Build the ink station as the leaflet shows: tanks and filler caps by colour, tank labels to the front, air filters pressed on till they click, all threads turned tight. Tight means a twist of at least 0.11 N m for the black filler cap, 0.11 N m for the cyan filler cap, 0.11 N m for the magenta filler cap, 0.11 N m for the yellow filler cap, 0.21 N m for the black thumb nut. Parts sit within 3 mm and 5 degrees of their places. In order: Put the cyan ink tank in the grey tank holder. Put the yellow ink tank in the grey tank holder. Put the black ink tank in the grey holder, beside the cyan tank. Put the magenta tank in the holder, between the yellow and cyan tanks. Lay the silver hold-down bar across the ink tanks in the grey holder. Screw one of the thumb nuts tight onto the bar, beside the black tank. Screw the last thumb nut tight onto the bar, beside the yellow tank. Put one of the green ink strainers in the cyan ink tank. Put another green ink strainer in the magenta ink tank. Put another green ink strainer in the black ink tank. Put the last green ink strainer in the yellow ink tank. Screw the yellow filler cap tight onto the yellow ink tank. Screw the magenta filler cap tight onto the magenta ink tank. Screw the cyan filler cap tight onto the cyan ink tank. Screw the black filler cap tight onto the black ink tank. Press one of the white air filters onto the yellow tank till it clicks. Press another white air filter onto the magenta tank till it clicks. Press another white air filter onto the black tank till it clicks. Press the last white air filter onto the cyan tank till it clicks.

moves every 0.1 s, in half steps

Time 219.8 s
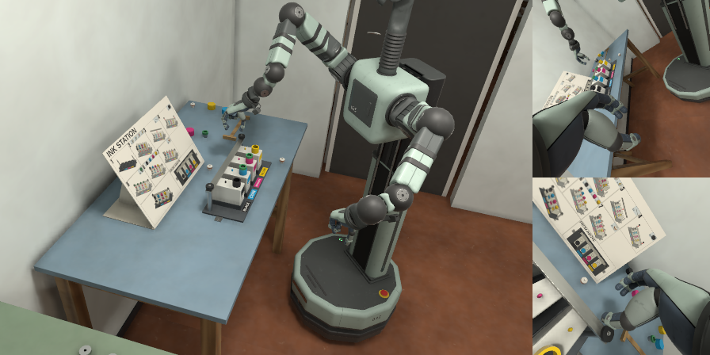C536 R478712626499600500402499517042t513512604i520566605m505566605r492534555e527617660 L566710480501600500543500410038t513486605i520435605m505435605r492466556e615632505

R442498591500482500500
R443498593500482500500
R444500593500482500500
R444506591498482501500
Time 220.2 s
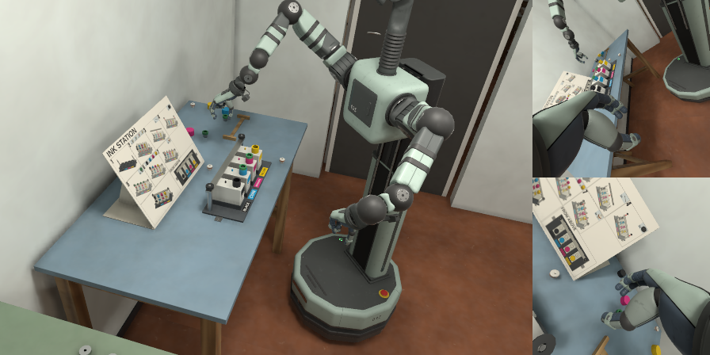C536 R465713646500600500400500504042t513512604i520566605m505566605r492534555e527620682 L566710480501600500543500410038t513486605i520435605m505435605r492466556e615632505

R443518589500482500500
R444534586501484502500
R448550581500484500500
R455562574500486500500
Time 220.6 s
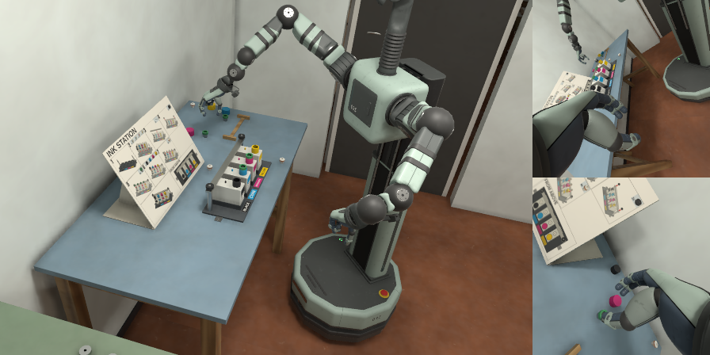C536 R453722665500600500400500491042t513512604i520566605m505566605r492534555e526629696 L566710481501600500543500410038t513486605i520435605m505435605r492466556e615632505

R460568566501488502500
R467568555501488502500
R477560542500492500500
R489540523498496501500
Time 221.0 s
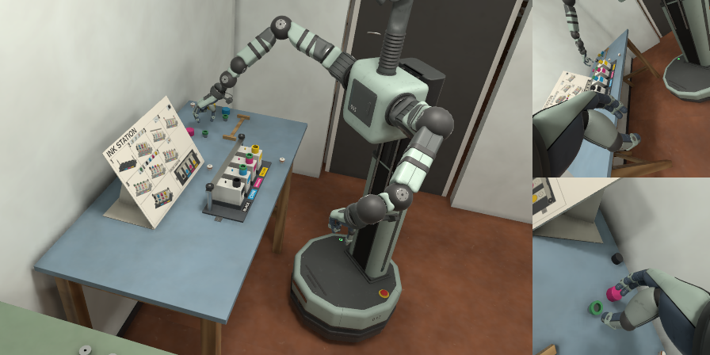C536 R446736676500600501401500484042t513512604i520566605m505566605r492534555e522640699 L565710481501600500543500410038t513486605i520435605m505435605r492466556e615632505

R496522508
hold
hold
R503498501
hold
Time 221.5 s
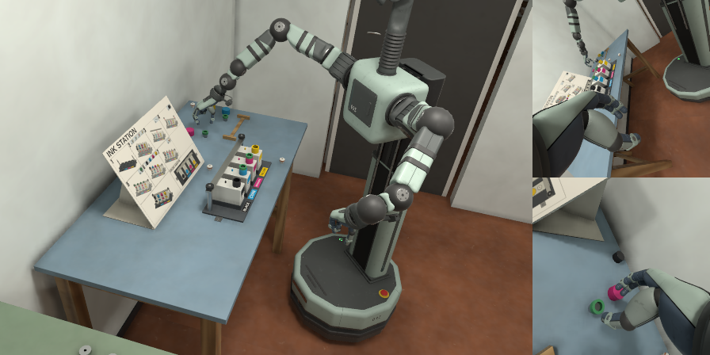C536 R446738676499600500401499484042t513512604i520566605m505566605r492534555e521643699 L566710481501600500543500410038t513486605i520435605m505435605r492466556e615632505

R503502501
R504510499
R504522499
R504536501
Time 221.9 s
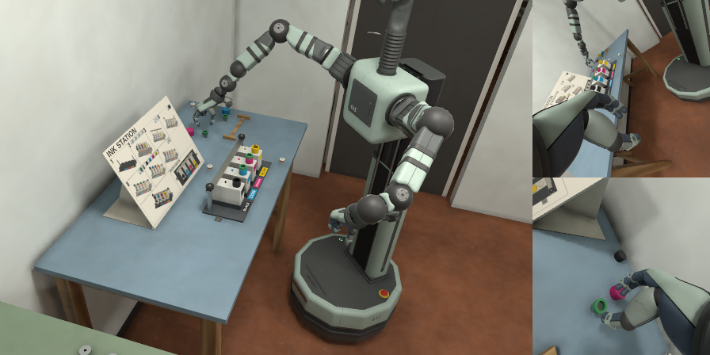C536 R446741676499600500401500484042t513512604i520566605m505566605r492534555e520644698 L566710481501600500543500410038t513486605i520435605m505435605r492466556e615632505

R503542501t500503500i500497500m501497500
R503536501t500507500i500494500m501494500
R502526499t500510500i500491500m500491500
R503516501t500505500i500495500m500495500
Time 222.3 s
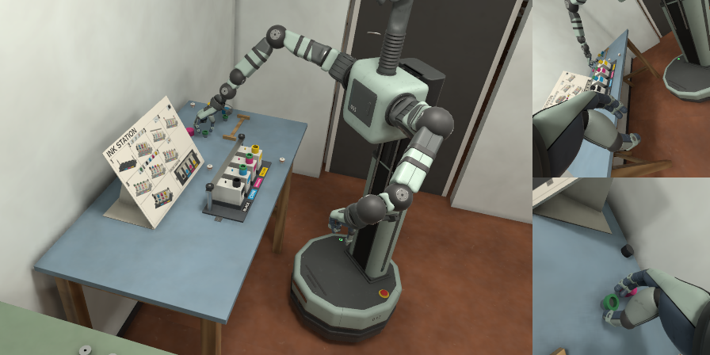C536 R446749676499600501401500483031t513517604i520561605m506561605r492534555e518650696 L565710481501600500543500410038t513486605i520435605m505435605r492466556e615632505

R503508501t500504500i500495500m500495500
Rt500503500i500496500m500497500
Rt500499500i500499500m500499500
Rt500508498i499496499m500496499r500500499
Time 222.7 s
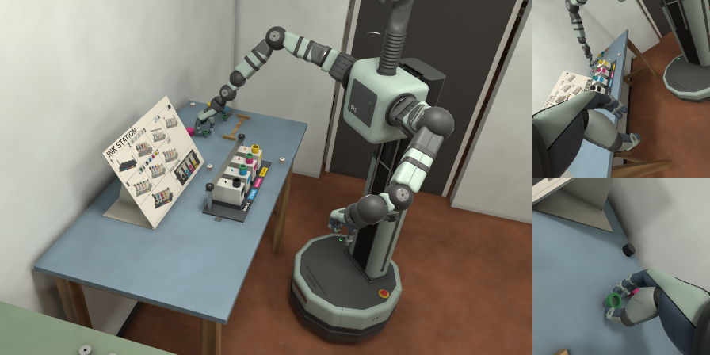C536 R446750676499600501401499484024t513520605i520557606m505557605r492534555e517650696 L566710481501600500543500410038t513486605i520435605m505435605r492466556e615632505

Rt501516495i499493498m500493497r500500497
Rt502522493i499490497m499490496
Ri499490497
Rt502520494i498488497m499489496r500500498
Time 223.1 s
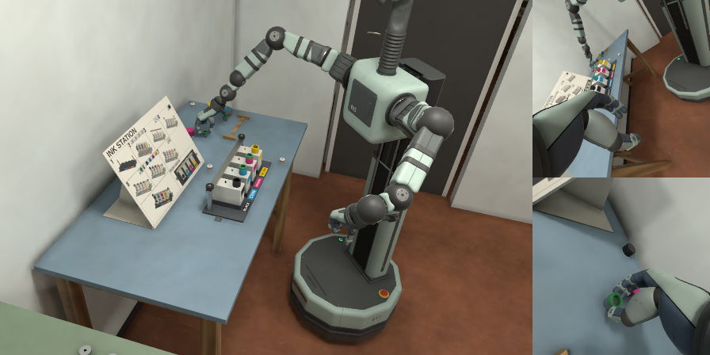C536 R446750676499600501401499484020t513523604i520556605m505556605r492534553e517650696 L566710481501600500543500410038t513486605i520435605m505435605r492466556e615632505

Rt502519494i498489497r500500498
Rt502517494m500490496r500500498
Rt501515496i499492498m501493498r500500498
Rt501512497i499494498m501494498r500500498
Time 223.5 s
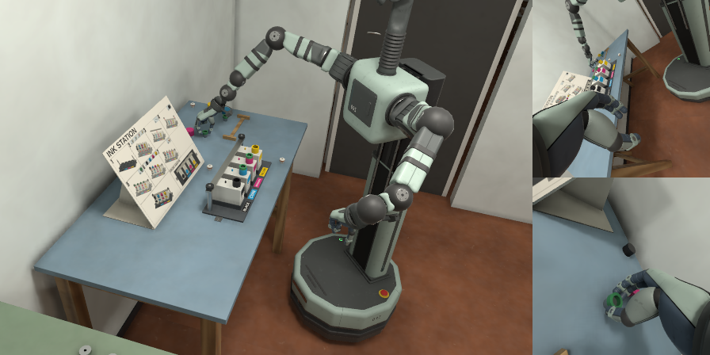C536 R446750676499600501401499484020t513523604i520555605m505555605r492534550e517650696 L566710481501600500543500410038t513486605i520435605m505435605r492466556e615632505

Rt501510497m500495498r500501498
R502498499t501509498i499495499m500496498r500501498
Rt501508498i500496499
Rt501510498i500495499m500495499r500501499
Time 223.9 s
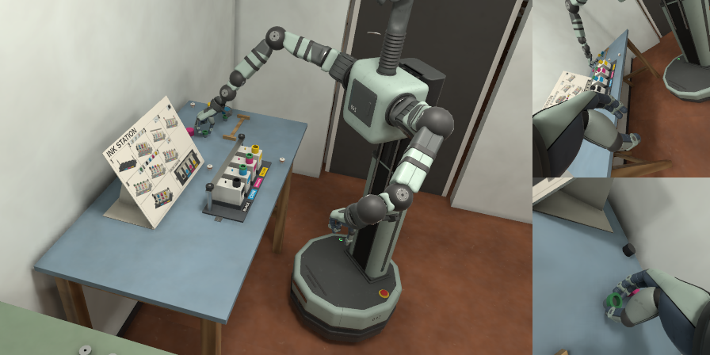C536 R446750676499600500401499484021t513522604i520556605m505555605r492535548e517650696 L566710481501600500543500410038t513486605i520435605m505435605r492466556e615632505

R503498501t501512497i499494498m500494498
R503490501t501513497i499493498m500493498r500501499
R503480501e504492505
R504460499e510480511
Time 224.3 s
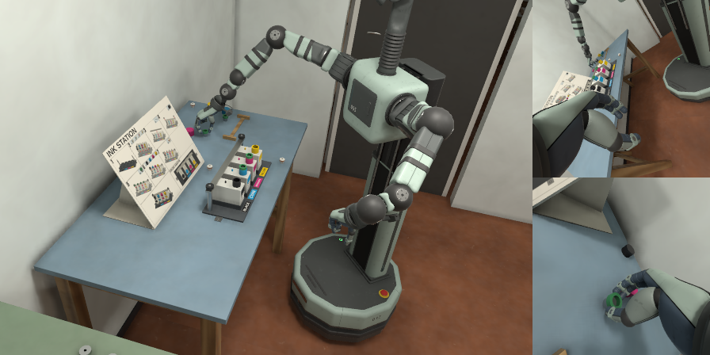C536 R446748676499600500401499484021t513522604i520555605m506555605r492536547e518649697 L565710481501600500543500410038t513486605i520435605m505435605r492466556e615632505

R503440497t501512497m499494498
R508424482i499494499
R517414464t501511498
R522414445
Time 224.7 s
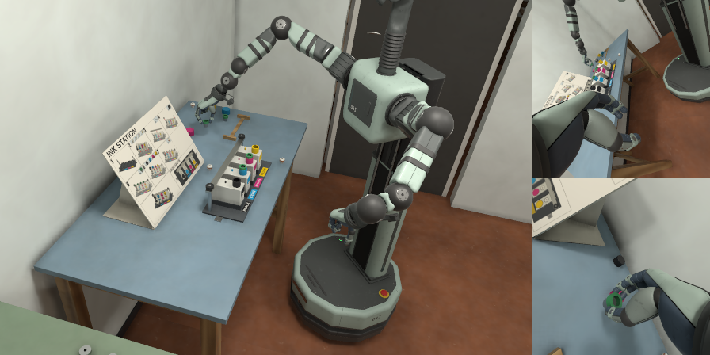C536 R448733671499600500401499484021t513522604i520555605m505555605r492536547e522639699 L566710481501600500543500410038t513486605i520435605m505435605r492466556e615632505

R527420433502500499500t501510498i499495499m500495499
R529430423t501508498i499496499m500496499
R531440416t501506499i499497499m501497499
R535454410t501505499i499498499m501498499r500500501e499466451
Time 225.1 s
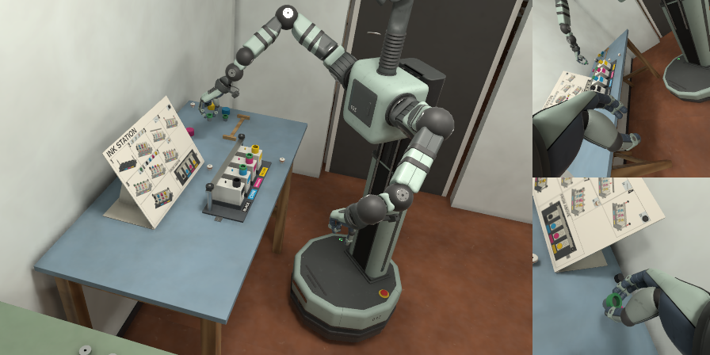C536 R454717654499600501401499484021t513521605i520555606m505555606r492536547e525627692 L566710480501600500543500410038t513486605i520435605m505435605r492466556e615632505

R536466406t500504499r500499503
R537482403t500504499
R538494401t500506499r500499503
R538500401t501509498i500496499m499496499r500500501
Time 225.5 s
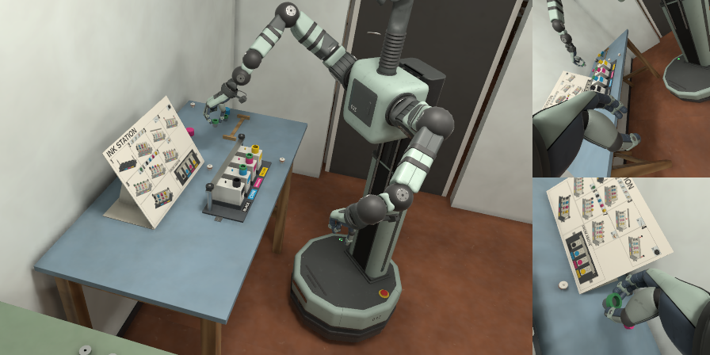C536 R462712632499600500401499484022t513521605i520555605m506555605r492535550e524622678 L566710480501600500543500410038t513486605i520435605m505435605r492466556e615632505

R538500399t501512497i500495499m499495498r500501499
R538498401
R538498401t501510498r500501498
R538500401r500500498
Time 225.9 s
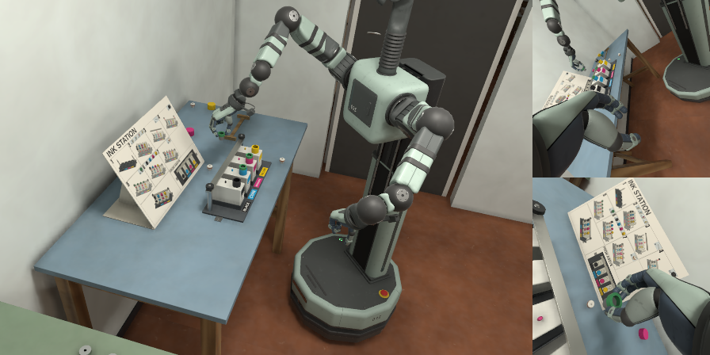C536 R470712609499600500401499484021t513522604i520555605m505555605r492536549e524621659 L566710480501600500543500410038t513486605i520435605m505435605r492466556e615632505

R537500403r500500498e507516419
R537500403
R537500403t500508498i499496499m500496499
R537498403
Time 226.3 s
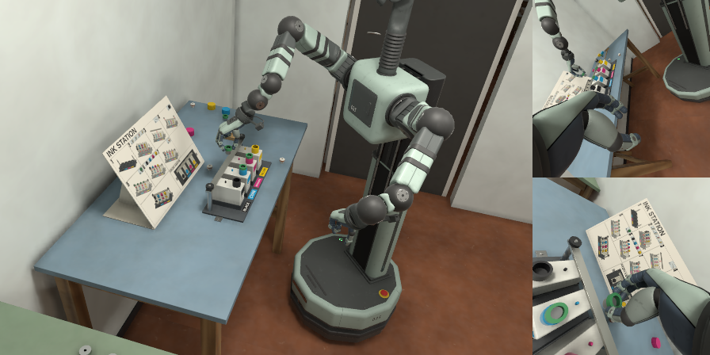C536 R476712590499600500401499484021t513522605i520555605m505555605r492536547e528624640 L566710480501600500543500410038t513486605i520435605m505435605r492466556e615632505

R537500403t500507498m500497499r500500501
R534510411
R529522423
R521524446t501509498m500496498
